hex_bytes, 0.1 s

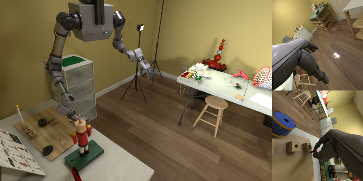R -296 860 836, 25 86 -44, 96 -15 25, 1, tips 14 35 124, 21 57 126, 5 44 70, -11 40 62, -27 38 56. L 135 659 1385, 15 99 1, -64 9 76, 96, tips 15 12 123, 26 -105 124, 5 -106 125, -16 -106 122, -40 -102 103. Base. Camera 898, 4 51 86, 100 -7 0

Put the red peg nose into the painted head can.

7FB8027F5800800800FFF8008008008008008008008017F08008007F0800800800800800800800800800000800800800800800800800800800800800800800800800800800800
